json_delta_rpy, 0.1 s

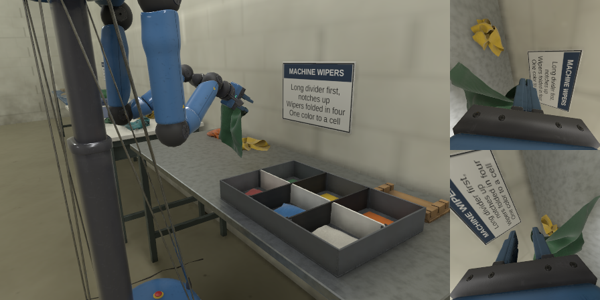R 515 6 295, 84 21 -50, -53 14 -84, 32. L 530 196 325, 88 -5 -48, 44 -28 85, 2. Base. Camera -281 -1105 512, 50 82 -29, 85 -53 -5

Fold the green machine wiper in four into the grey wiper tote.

{"right": {"position": {"x": -2.5, "y": -2.6, "z": -4.3}, "rotation": {"roll": 2.9, "pitch": 2.1, "yaw": -0.1}}, "left": {"position": {"x": -0.5, "y": -1.5, "z": 3.0}, "rotation": {"roll": 1.5, "pitch": -0.3, "yaw": -1.1}, "grip": 0.00}}
